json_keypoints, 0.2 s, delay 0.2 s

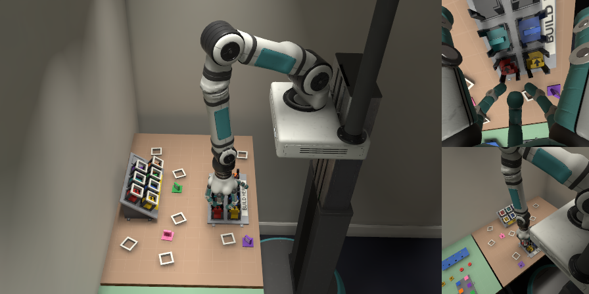R 327 127 938, 0 0 -100, -36 93 0, 93, tips 0 -119 127, 111 -36 129, 16 19 147, 12 -17 93, -23 -8 147. Base. Camera 361 1300 2219, -1 -76 -65, -100 0 3
{"arm": {"points": [326.8, 127.0, 1057.6, 347.7, 74.1, 937.7, 306.4, 179.7, 937.6], "thumb": [0.0, -118.6, 127.4], "index": [111.3, -36.1, 129.5], "middle": [15.7, 19.3, 147.0], "ring": [12.1, -16.7, 92.8], "little": [-23.4, -8.1, 146.8]}, "base": [0.0, 0.0, 0.000]}

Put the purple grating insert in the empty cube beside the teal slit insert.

{"arm": {"points": [300.6, 158.1, 1057.8, 288.2, 102.2, 938.0, 313.7, 213.3, 937.7], "thumb": [0.0, -118.9, 127.4], "index": [111.3, -36.0, 129.4], "middle": [15.7, 20.8, 147.1], "ring": [12.0, -16.7, 92.8], "little": [-24.9, -8.1, 146.5]}, "base": [-0.1, 0.0, 0.000]}
